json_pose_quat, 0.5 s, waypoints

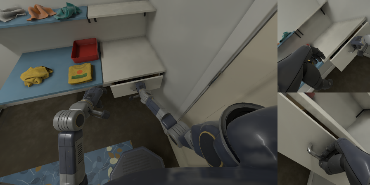R 637 -158 665, 41 -1 -91, 91 1 41, 0, tips 15 40 123, 21 50 123, 4 49 122, -12 52 121, -28 53 109. L 438 83 922, 32 -12 -94, -88 32 -34, 63, tips 14 -8 124, 21 -85 126, 4 -86 125, -13 -86 122, -27 -88 109. Base. Head -15 55. Camera 101 -28 1408, 55 -14 -82, -26 -97 -1
{"right": {"position": [0.637, -0.158, 0.665], "rotation": [0.154, 0.689, 0.693, 0.146], "gripper": 0.000, "thumb": [0.015, 0.040, 0.123], "index": [0.021, 0.050, 0.123], "middle": [0.004, 0.049, 0.122], "ring": [-0.012, 0.052, 0.121], "little": [-0.028, 0.053, 0.109]}, "left": {"position": [0.438, 0.083, 0.922], "rotation": [0.101, -0.564, 0.807, -0.142], "gripper": 0.063, "thumb": [0.014, -0.008, 0.124], "index": [0.021, -0.085, 0.126], "middle": [0.004, -0.086, 0.125], "ring": [-0.013, -0.086, 0.122], "little": [-0.027, -0.088, 0.109]}, "base": [0.000, 0.000, 0.000], "head": [-0.261, 0.961]}

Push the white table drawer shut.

{"right": {"position": [0.658, -0.157, 0.671], "rotation": [0.153, 0.691, 0.690, 0.153], "thumb": [0.020, 0.071, 0.107], "index": [0.020, 0.039, 0.117], "middle": [0.004, 0.047, 0.121], "ring": [-0.013, 0.051, 0.120], "little": [-0.028, 0.050, 0.108]}, "left": {"gripper": 0.062, "thumb": [0.015, -0.008, 0.124], "index": [0.021, -0.085, 0.125]}}
